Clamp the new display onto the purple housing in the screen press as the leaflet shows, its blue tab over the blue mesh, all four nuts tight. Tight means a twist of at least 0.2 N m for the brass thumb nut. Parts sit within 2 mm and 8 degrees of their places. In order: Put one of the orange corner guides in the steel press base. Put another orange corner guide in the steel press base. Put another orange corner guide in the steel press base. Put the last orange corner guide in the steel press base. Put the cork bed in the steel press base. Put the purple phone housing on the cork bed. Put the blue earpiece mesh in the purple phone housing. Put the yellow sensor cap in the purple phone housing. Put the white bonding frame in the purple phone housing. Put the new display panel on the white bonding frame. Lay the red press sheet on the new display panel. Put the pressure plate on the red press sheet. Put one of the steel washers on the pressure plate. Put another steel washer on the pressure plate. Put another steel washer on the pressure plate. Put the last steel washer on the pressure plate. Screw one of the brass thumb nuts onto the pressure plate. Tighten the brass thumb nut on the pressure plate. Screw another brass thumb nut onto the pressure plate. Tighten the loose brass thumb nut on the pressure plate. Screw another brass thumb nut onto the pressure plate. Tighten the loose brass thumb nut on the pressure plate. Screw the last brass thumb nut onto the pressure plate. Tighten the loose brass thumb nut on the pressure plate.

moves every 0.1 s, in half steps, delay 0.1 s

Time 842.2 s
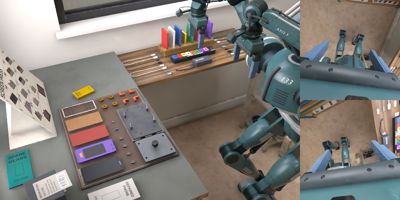C539 R551674571501600500476500597110e605637620 L583654485500600500475500597110e639625441

hold
R500496500 L500496500
R500484500e500484500 L500484500e500484500
R500468500e500466500 L500468500e500466500
R500456500e500456500 L500456500e500456500
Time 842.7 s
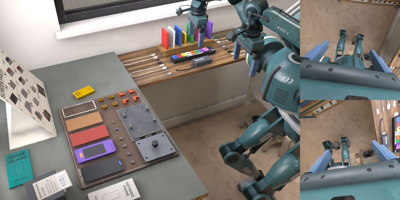C539 R551670571501600500476501597110e605634620 L583650485500600500475499597110e639621441

R500448500e500454496 L500448500e498456504
R500450500e500456496 L500450500e498458504
R500458500e500460500 L500458500e500460500
R500460500e500460500 L500460500e500460500
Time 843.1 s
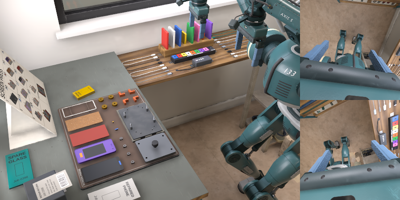C539 R551660571501600500476500597110e605624619 L583640485500600500475499597110e638612442

R500462500e500460500 L500462500e500460500
R500462500e500462502 L500464500e500460500
R500462500e500460502 L500462500e500460500
R500464500e500460502 L500462500e500460498
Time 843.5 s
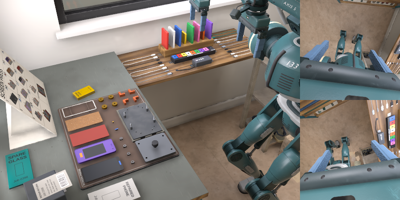C539 R551651571501600500476501597110e605615619 L583631485500600500475500597110e638603442

R500472500e500464504 L500472500e500462494
L500488500e500478496
hold
hold
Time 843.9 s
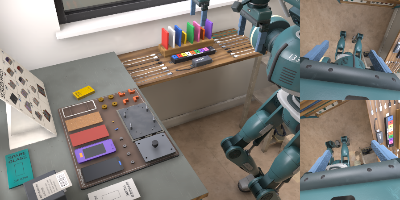C539 R551648571501600500476500597110e605611620 L583628485500600500475500597110e639598441

hold
hold
B502500502
B510500507
B523499516
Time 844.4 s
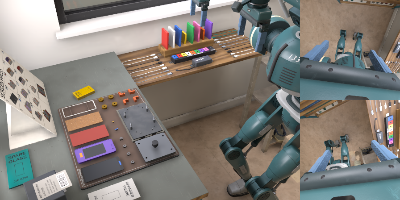C539 R551647570501600500475501597110e602611619 L583627484500600500474500597110e638598440

B536499525
B546499533
B554499539
B559499542
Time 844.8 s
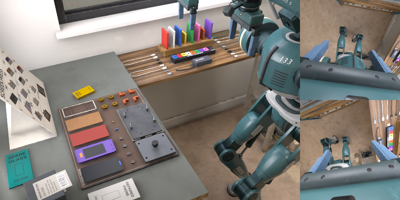C539 R531647557501600500467501594110e575611608 L570628474500600500466500594110e627598434

B562499544
B563499545
B561499544
B555500540
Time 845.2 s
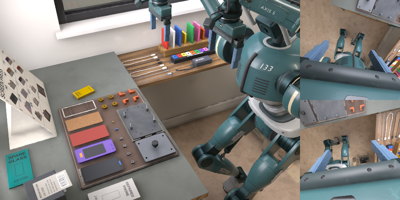C539 R501648532501600500455501589110e538611589 L551628455500600500454500589110e613598423

B548500534
B539499528
B527499520
B515499511
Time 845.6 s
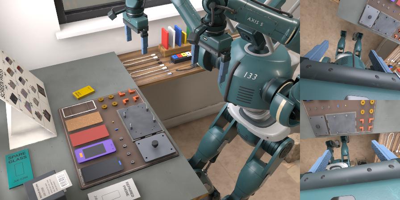C539 R481648510501600500446500584110e516611573 L539628439500600501445499584110e606598414

hold
hold
hold
hold
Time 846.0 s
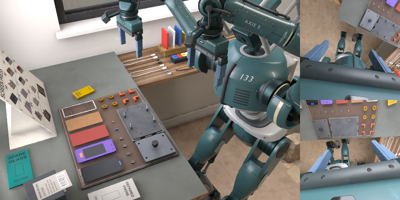C539 R480647508501600500445500584110e515611572 L539627438500600500444499583110e605598414

hold
hold
hold
hold
R498500504500502500500
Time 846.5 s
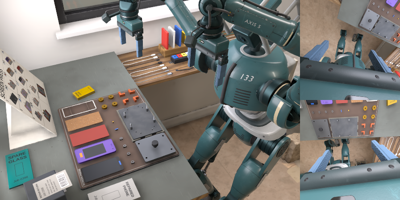C539 R480647508501600500445500584110e514611572 L539628437500600500444500583110e605598414

R495500514500508502500
R492500526500514502500
R490500535500520504500e514502523
R487500543500526504500e520502527
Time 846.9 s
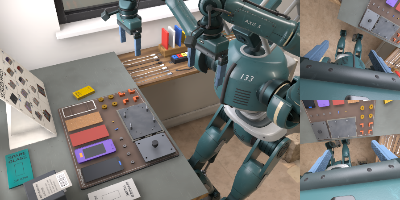C539 R478648513499600500454500589110e516611576 L538628437500600500444499583110e605598414

R486500553500530504500e522506534
R484504563500536504500e521512540
R483508569498540504500e525516546
R487514575498544504500e527520548
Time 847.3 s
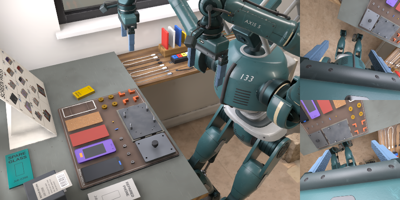C539 R475649526496600500479500598110e521614584 L538628437500600500444499583110e605598414

R489518577498546504500e527526550
R491526580496548502500e527532552
R495534578494550498500e525538552
R497542574494550496500e523546550
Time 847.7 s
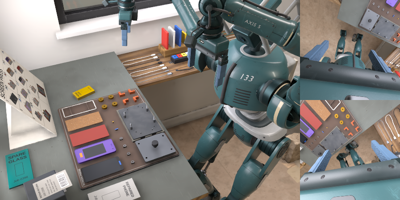C539 R473654543495600498515503599110e527621596 L539628437500600500444499583110e605598414

R499550568494548496500e521550547
R502558560492548493500e517556545
R505562548493546491500e511560541
R506568534495544492500e504564534
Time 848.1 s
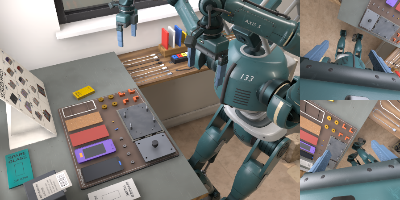C539 R474667556498600493550507587110e530634606 L539628437500600500444499583110e605598414

R507570520495540490500e498564528
R505570508495536490500e491562519
R506568496497534490500e485562513
R507566484499530490500e480558507
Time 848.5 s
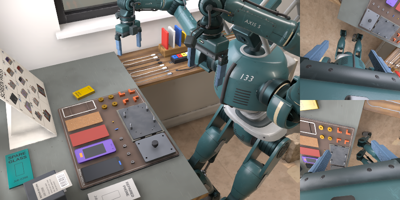C539 R475682558503599489573505569110e529648611 L539628437500600500444499583110e605598414

R506562474501526490500e472556500
R504554466503522492500e468552496
R505548460502520494500e468544492
R507540458504518496500e469538490
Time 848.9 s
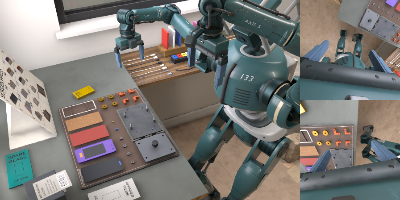C539 R476694551507599490584500555110e523659610 L538628437500600500444499583110e605598414

R507534458504514498500e469532488
R505528458504512500500e467524486
R505524460506512502500e469518482
R504518464508510505500
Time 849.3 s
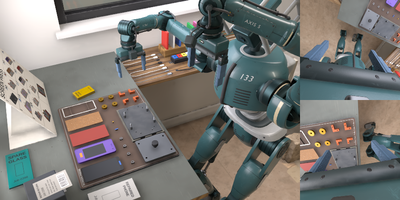C539 R478701542506600493589498546110e516664606 L538628437500600500444499583110e605598414

R504514468506508504500
R504510470504508504500
R502508476504506504500
R501504480506504504500e483500487
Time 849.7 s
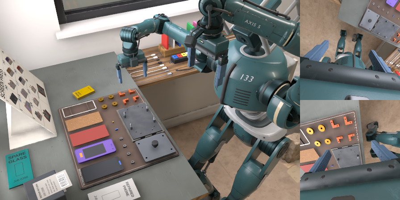C539 R478703536502600497591499540110e510666603 L539628437500600500444499583110e605598414

R503502484504504504500e485498487
R503502488502504502500e491500491
R500502494502502502500e492502493
Re496500496
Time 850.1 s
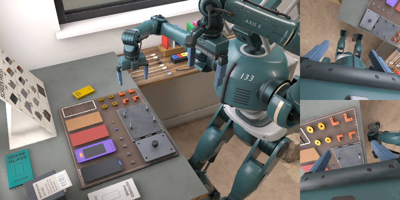C539 R479704533500600500592500538110e508666601 L538628437500600500444499583110e605598414

R500500498
hold
hold
hold
R502510500500500500460 L507500490e501508484
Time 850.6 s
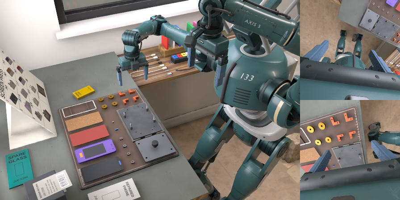C539 R479704533500600500592500538110e508666601 L538628437500600500444499583110e605598414

R502522502500500500460 L516500477e506514468
R502536502500500498460 L523500461
R502546502500500498460 L529500454
R500552500500500500460 L531500452
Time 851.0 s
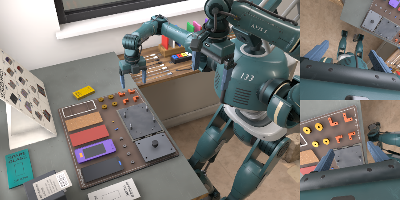C539 R479711533501600500592499538082e509666602 L543628430500600500444499583110e609601407

R500552500500500500460 L531498450
R500552500500500500460 L532498448
R500550500500500500460 L529500452e532512478
R500538500500500500465 L525500462e527508486
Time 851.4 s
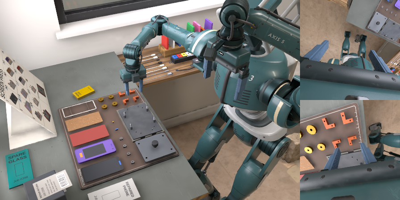C539 R479722533501600500592499538046e510667602 L550628419499600501444499583110e616604400

R500524500 L518500473
R500512500 L509500485
L502500494
hold
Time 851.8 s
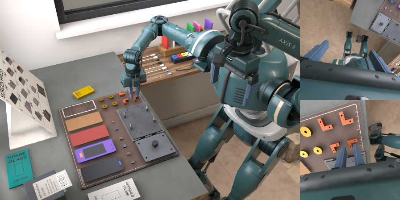C539 R479726533501600500592499538020e510667602 L553628415500600500444499583110e618605399

hold
hold
R502504496500498500500
R502508494
R502514496502498500500
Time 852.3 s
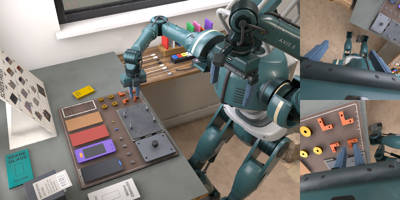C539 R480726533501600500592499539020e509668602 L552628415500600500444499583110e618605399

R500516500
R500516500
R500516500
R500510500
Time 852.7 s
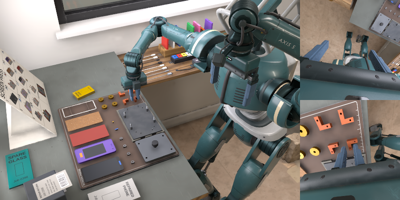C539 R480730533501600501592499540020e509668602 L552628415500600500444499583110e618605399

R500504500
hold
hold
R500500500500500500481
hold
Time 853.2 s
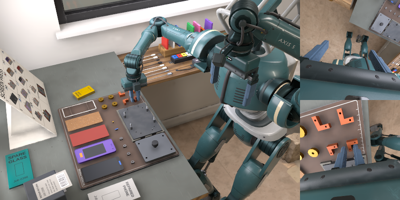C539 R480731533501600501592499539020e509669602 L552628415500600500444500583110e618605399

hold
hold
R500498500
R500488500500510500500
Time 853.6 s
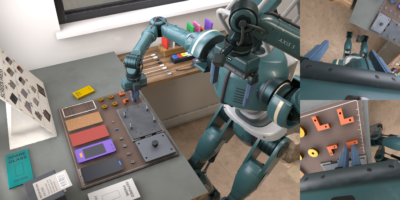C539 R480731533501600501592499539008e509669602 L552628415500600500444500583110e618605399

R500476498500526500500
R503470492500552500500
R505470484498576500500
R505478478500586500500
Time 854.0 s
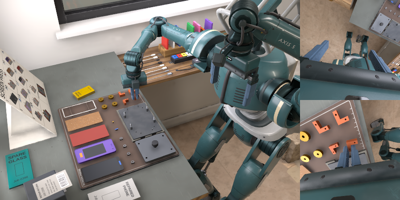C539 R480726531501600500599499511008e508668601 L552628415500600500444500583110e618605399

R508484472500590500500
R508490466500590500500
R508496466500590500500
R508500466500590500500
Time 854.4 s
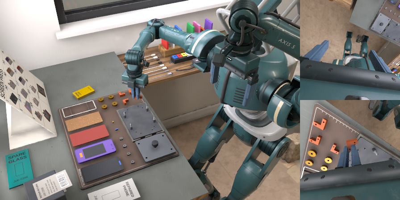C539 R482722525501600500585499447008e503671596 L552628415500600500444500583110e618605399

R508504468500584500500e478506476
R506510476500564500500
R501514488500540500500
R500510496500518500500
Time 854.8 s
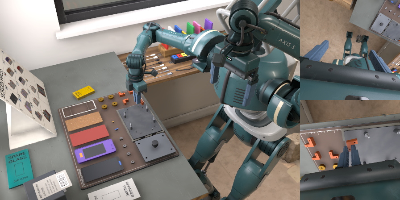C539 R483724519501600501545500411008e500673592 L552628415500600500444499583110e618605399

hold
hold
R500500500500500500500
R500502500
R500506502500502500500
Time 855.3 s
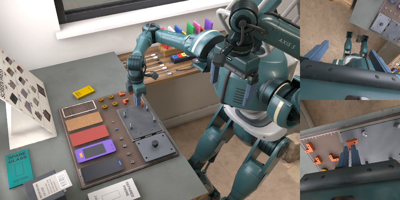C539 R483725519501600501541500409008e500673592 L552628415500600500444500583110e618605399

R502508502498502500500
R502508500
R500510500
R500512500
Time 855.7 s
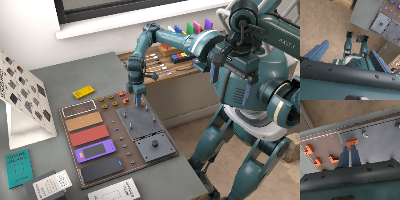C539 R484726519501600500540499408008e500673593 L553628415500600500444499583110e618605399

R500510500
hold
hold
hold
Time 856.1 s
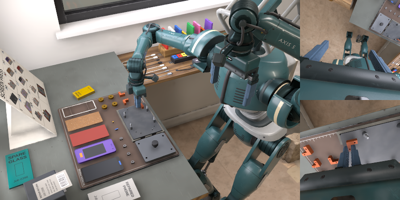C539 R484728519501600500540499408008e500673593 L552628415500600500444499583110e618605399

hold
R500502500500500500511
hold
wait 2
R500496500
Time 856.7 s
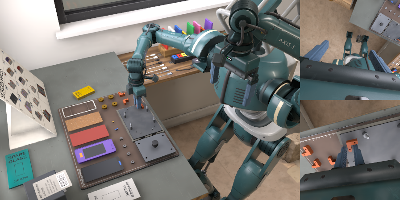C539 R484728519501600500540499408019e500673593 L552628415500600500444499583110e618605399

R498476504
R489460511
R457470543
R429492571
